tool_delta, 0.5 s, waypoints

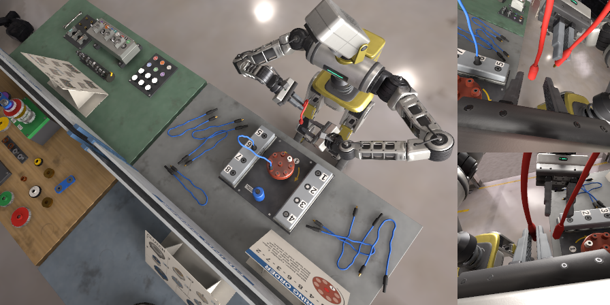R 121 1224 665, 72 49 -48, -56 0 -83, 10. L 141 1251 581, -60 37 71, 69 -21 69, 36. Base. Camera 1539, -15 92 35, 99 16 0

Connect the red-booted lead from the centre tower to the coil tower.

R500500500500500500490 L501499540500502499500 B500500500
